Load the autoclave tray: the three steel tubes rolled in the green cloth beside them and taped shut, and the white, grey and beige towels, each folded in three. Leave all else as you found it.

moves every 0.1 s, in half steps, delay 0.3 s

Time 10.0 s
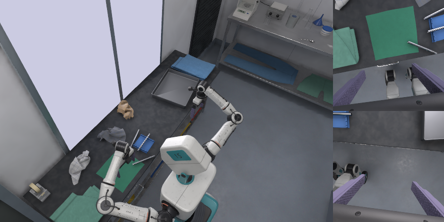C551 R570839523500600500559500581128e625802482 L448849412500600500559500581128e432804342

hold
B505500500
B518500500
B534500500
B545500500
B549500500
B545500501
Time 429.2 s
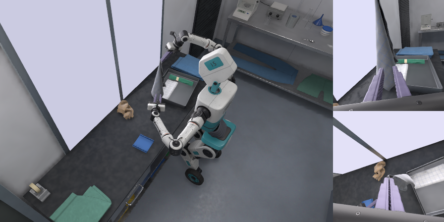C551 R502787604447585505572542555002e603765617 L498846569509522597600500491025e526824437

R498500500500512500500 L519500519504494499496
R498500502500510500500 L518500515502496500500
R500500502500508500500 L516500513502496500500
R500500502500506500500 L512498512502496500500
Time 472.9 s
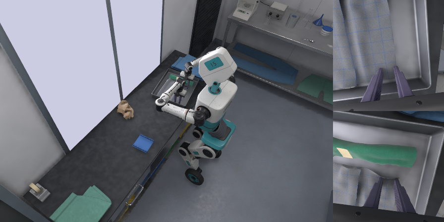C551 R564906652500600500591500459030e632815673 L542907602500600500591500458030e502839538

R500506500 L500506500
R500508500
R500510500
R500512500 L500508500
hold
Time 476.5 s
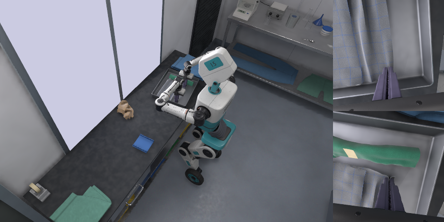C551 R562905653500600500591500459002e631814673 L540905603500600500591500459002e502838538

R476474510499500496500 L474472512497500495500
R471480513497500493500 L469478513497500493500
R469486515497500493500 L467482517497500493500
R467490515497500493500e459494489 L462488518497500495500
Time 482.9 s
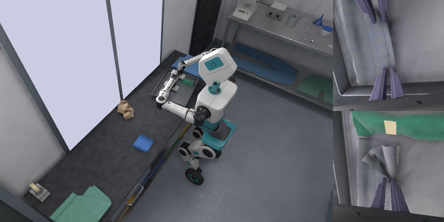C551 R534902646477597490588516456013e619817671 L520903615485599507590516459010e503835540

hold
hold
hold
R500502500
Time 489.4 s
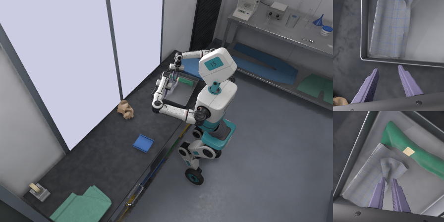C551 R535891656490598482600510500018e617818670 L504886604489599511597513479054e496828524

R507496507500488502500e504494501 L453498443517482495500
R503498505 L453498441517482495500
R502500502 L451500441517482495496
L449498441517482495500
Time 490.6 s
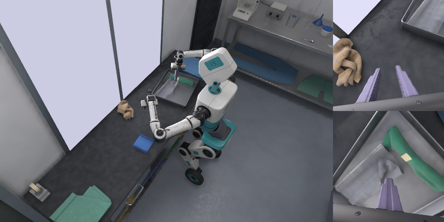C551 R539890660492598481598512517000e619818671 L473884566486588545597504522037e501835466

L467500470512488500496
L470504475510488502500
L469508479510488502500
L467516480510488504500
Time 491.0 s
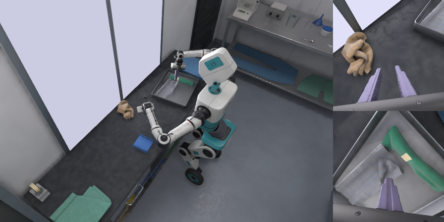C551 R539890660492598481598512517000e619818671 L465884557482583553595500532033e507834454

L466522484511488506496
L466526488511488506500
L465528490510490504500
L467528490508490503500
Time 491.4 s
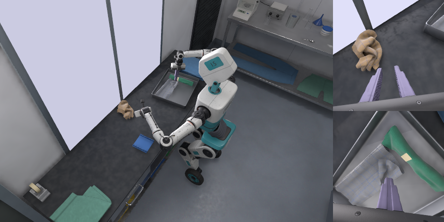C551 R539890660492598481598512517000e619818671 L458886553475578557591499541029e511833449

L471526493507492505496
L477520494505494505500
L483516495504494503500
hold
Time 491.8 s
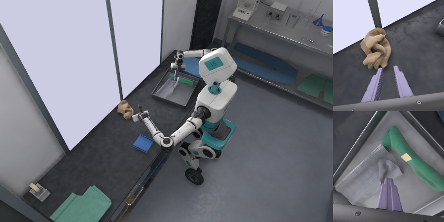C551 R539890660492598481598512517000e619818671 L451892550468574560588499548025e513834448

L498504500
hold
hold
R500512500502498500500
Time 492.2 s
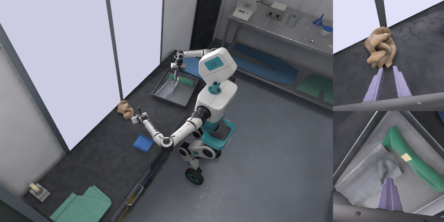C551 R539890660492598481598512517000e619818671 L448895550465571561586500550026e513835447

R500524500502496500500
R498532500500494500500
R498536500500492502500
R498536500502492502500
R498534500502494502500
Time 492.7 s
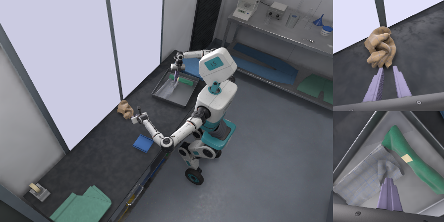C551 R539893660492598481597512519000e619819671 L448895550465572561586500550026e513835448

R496528499500496502500
R496522499500496500500
R492512499
R489508494
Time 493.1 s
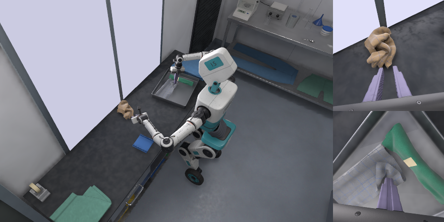C551 R538901660491598481596513524000e618823671 L448895550465572561586500550026e513835448

R483504491
R478504488
R474502485
R474502483e475496490
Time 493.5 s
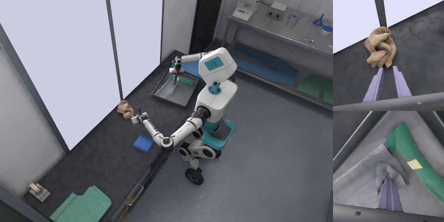C551 R536904659492598481596513526000e616824671 L448895550465572561586500550026e513835448

R477502482e477494490
R479500480
R481500479
R484502477
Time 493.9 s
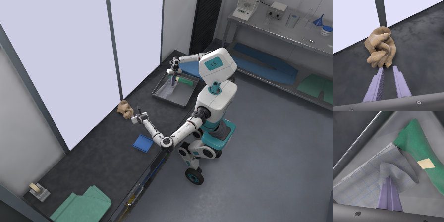C551 R531904655492598481596513526000e611825669 L448895550465572561586500550026e513835448

R486500477
R486500475
R484500475
R484500473
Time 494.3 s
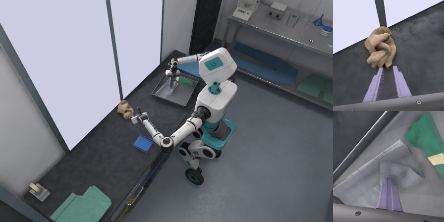C551 R527904651492598481596513526000e607825667 L448895550465572561586500550026e513835448

R484500473
R486500473
R488500476
R488502478
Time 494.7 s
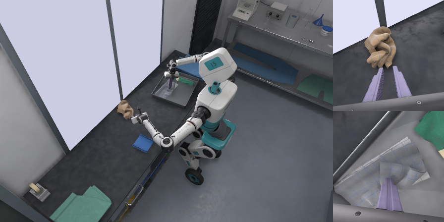C551 R524904645492598481596513526000e603825665 L448895550465572561586500550026e513835448

R489502480
R491500482
R492500486e495494495
R494500489e493492495
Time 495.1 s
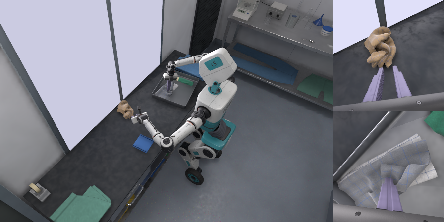C551 R521904640492598481596513526000e600825663 L448895550465572561586500550026e513835448

hold
hold
hold
R503498505
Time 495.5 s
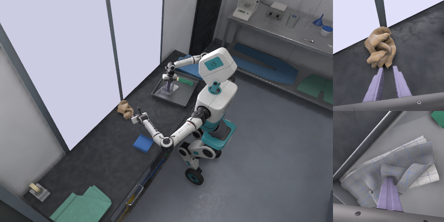C551 R520904637492598481596513526000e598824662 L448895550465572561586500550026e513835448

R506498511
R509496516
R511494516
R511492518
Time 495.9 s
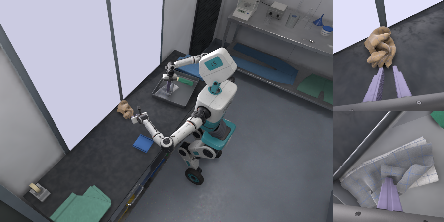C551 R520904637492598481596513526000e598824662 L448895550465572561586500550026e513835448

R513492518500500500514
R515486519500504500507
R517480519498508498509
R517472519498514498500
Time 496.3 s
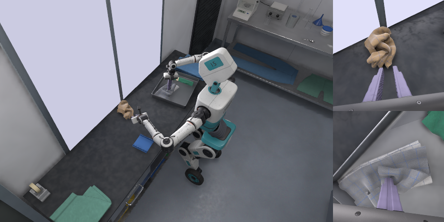C551 R523903641492598481596513526000e601824664 L448895550465572561586500550026e513835448

R519466521499518496513
R523460522499524496500
R525454522497528493504
R523450522497530493500e524468504
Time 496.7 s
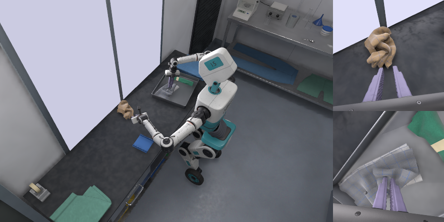C551 R526898646491598481598512518013e605822666 L448895550465572561586500550026e513835448

R523450522497530493504
R523452520497530493500
R521452518497530493505
R519458518497528493500
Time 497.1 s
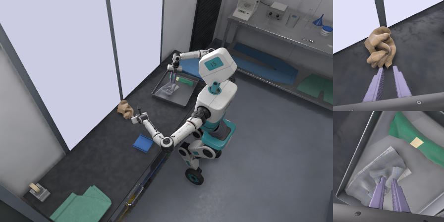C551 R531887651491598481600508497021e611816668 L448895550465572561586500550026e513835447

R516462515497524495504
R512470510499518496500 L500500500
R511478508498514498500
R505490505500508498500
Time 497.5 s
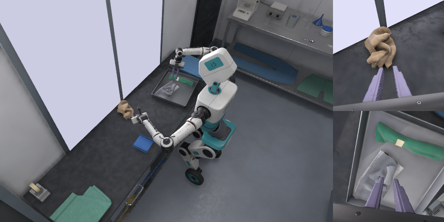C551 R536878655492598481597503475030e616811669 L448895550465571561586500550026e513835447

R502498502
hold
R500500500
R500500500500498500503
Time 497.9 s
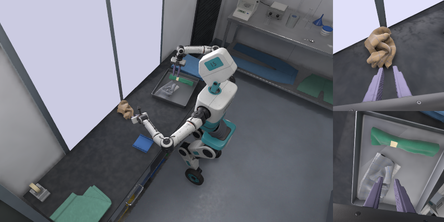C551 R537874656491598481594502467030e618809669 L448895550465572561586500550026e513835447

R496504499500492500500
R490508496502486500500
R487508496504480503500
R487508496504476503505
R487508494504474503500
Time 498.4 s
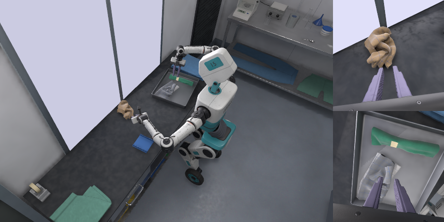C551 R537874656492598481595502469030e618810669 L448895550465572561586500550026e513835447

R485510493506472503500e479498492
R483510493506470503500e479494490
R481510493506468503504e477504492
R481512493506468503500e477508492
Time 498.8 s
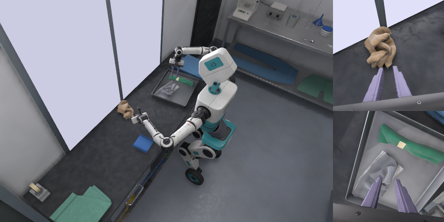C551 R534876655494598483599504486035e614811668 L448895550465572561586500550026e513835447

R481514493508468503500
R481514493508466503500
R479512492506464503504
R479512492506464503500
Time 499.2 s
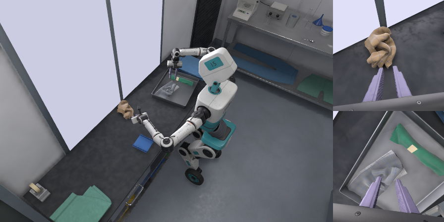C551 R530878653495599485599506510039e609811666 L448895550465572561586500550026e513835447

R479514492506464503500
R481516493506466503500
R481514493508466503503
R481514493508466503500
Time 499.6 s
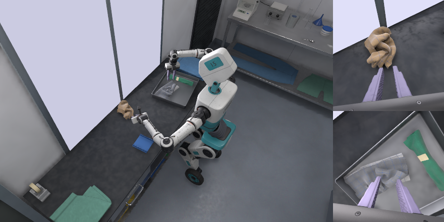C551 R526881651496599489593507536043e603813663 L448895550465572561586500550026e513835448

R481516493506468503500e482502489
R483518495504470503500
R485516495506470503504
R487516496506472501500
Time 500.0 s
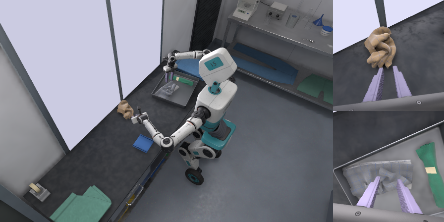C551 R522884650497600493580507560046e599815661 L448895550465572561586500550026e513835447

R489516494504476501500
R490518496504478501500
R490520496504480501500
R492522497502482498500
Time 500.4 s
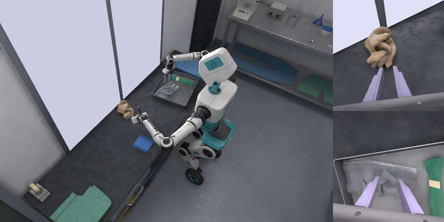C551 R518888648497600496564505576050e595816659 L448895550465572561586500550026e513835447

R494524497503484496503
R496528497503486496500
R496528499502488498500
R498526500502490498500
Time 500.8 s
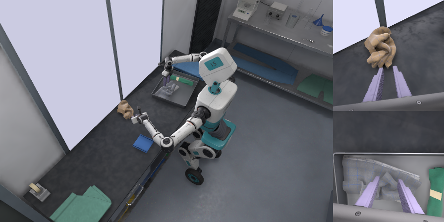C551 R516892648498600498552503586050e592819657 L448895550465572561586500550026e513835447

R498520498502492498500
R498510500
R500502500500498500500
hold
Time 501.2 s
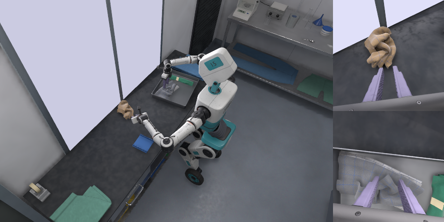C551 R516898647500600499543501590053e590822655 L448895550465572561586500550026e513835448

R500500500
hold
hold
hold
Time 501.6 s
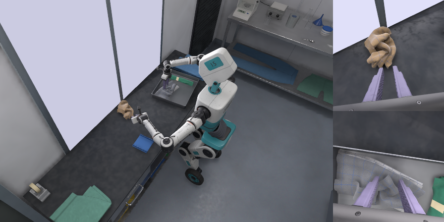C551 R515899647500600500541500591053e589823655 L448895550465572561586500550026e513835448

R500508500
R500518500500500500497e498498498
R500524500e496502497
R500522500e496510499
R500520500
R500514500
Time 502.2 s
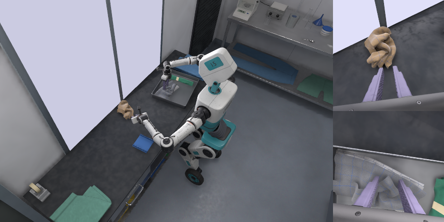C551 R515902647500600500541500591053e589823655 L448895550465572561586500550026e513835447

R500506500
hold
hold
R500502500500500500492
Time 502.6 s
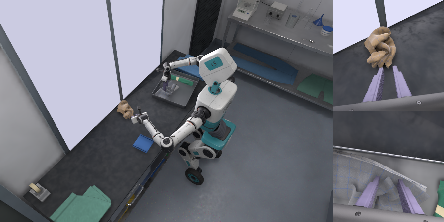C551 R515906647500600500541500591050e589825655 L448895550465572561586500550026e513835447

hold
hold
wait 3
R500500500500500500493
hold
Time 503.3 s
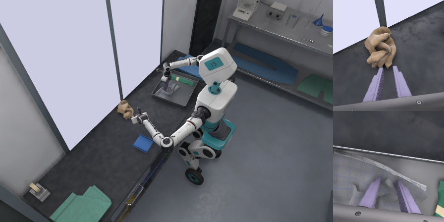C551 R515906647500600500541500591042e589825655 L448895550465572561586500550026e513835447

hold
hold
R500502500500500500493
hold
hold
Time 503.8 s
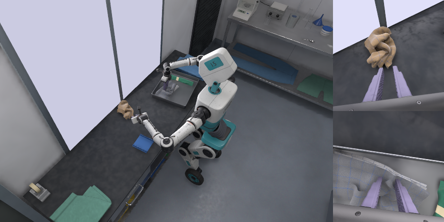C551 R515906647500600500541500591035e589825655 L448895550465572561586500550026e513835447

hold
R500500500500500500492
hold
hold
hold
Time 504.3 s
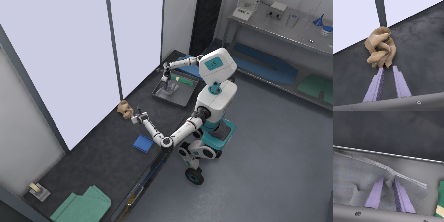C551 R515906647500600500541500591021e589825655 L448895550465572561586500550026e513835447

R500502500500500500493
hold
hold
hold
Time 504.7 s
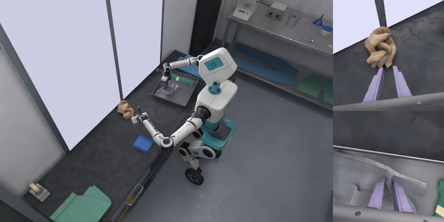C551 R515906647500600500541500591014e589825655 L448895550465572561586500550026e513835447

R498502500500500500494
hold
hold
hold
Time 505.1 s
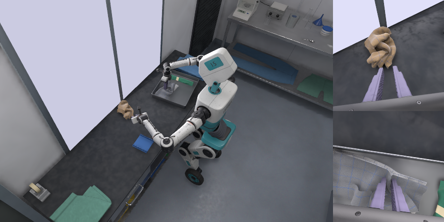C551 R515906647500600500541500591009e589825655 L448895550465571561586500550026e513835447

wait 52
R500500500
R502496500
R504490503
R505484505
R505482507500500500495
R505484505
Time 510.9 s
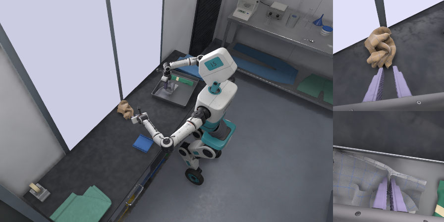C551 R516905647500600500541500591008e589825655 L448895550465572561586500550026e513835447

R504490503
hold
hold
hold
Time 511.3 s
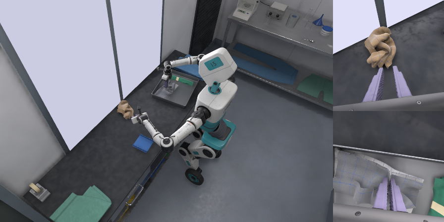C551 R517902648500600500541500591007e591823656 L448895550465572561586500550026e513835447

hold
hold
R500500500500500500515
R500500500500500500503
R500500500500500500505
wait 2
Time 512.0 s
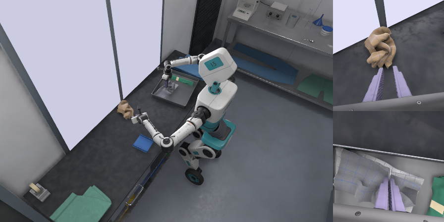C551 R517901648500600500541500591004e591823656 L448895550465572561586500550026e513835447

hold
hold
hold
R500500500500500500504
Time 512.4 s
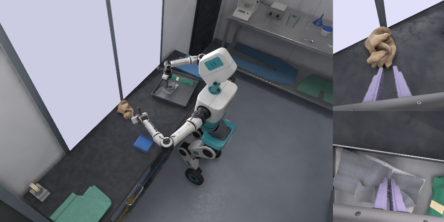C551 R517901648500600500541500591008e591823656 L448895550465572561586500550026e513835447

hold
R500500500500500500504
hold
hold
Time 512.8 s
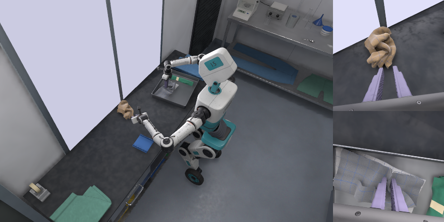C551 R517901648500600500541500591012e591823656 L448895550465572561586500550026e513835447

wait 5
R500500500500500500496
hold
hold
hold
hold
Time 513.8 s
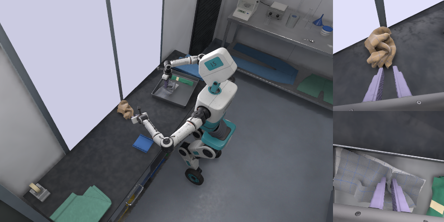C551 R517901648500600500541500591015e591823656 L448895550465572561586500550026e513835447

hold
R500500500500500500497
hold
hold
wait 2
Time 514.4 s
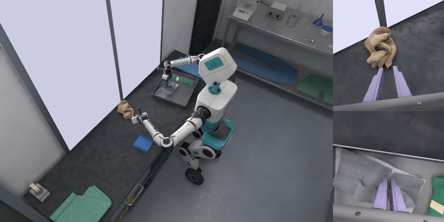C551 R517901648500600500541500591008e591823656 L448895550465572561586500550026e513835447

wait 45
R502502500500500500497
hold
hold
hold
hold
R500500500500500500503
R500500500500500500495
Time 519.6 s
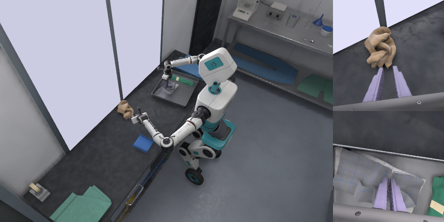C551 R517901648500600500541500591003e591823656 L448895550465572561586500550026e513835447

hold
hold
hold
hold
hold
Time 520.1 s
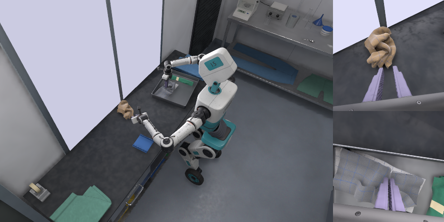C551 R517901648500600500541500591004e591823656 L448895550465572561586500550026e513835447

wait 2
R500498500
R502494498
R504486499
R506478501
R506476501
R508474499
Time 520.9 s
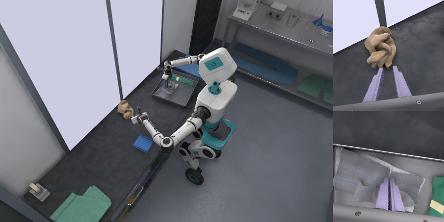C551 R517901648500600500541500591003e591823656 L448895550465572561586500550026e513835447

R508476499
R506482499
R502488500
hold
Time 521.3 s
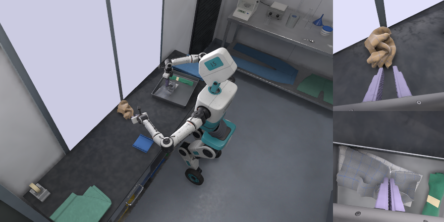C551 R519896648500600500541500591003e593820658 L448895550465572561586500550026e513835447

hold
hold
hold
hold
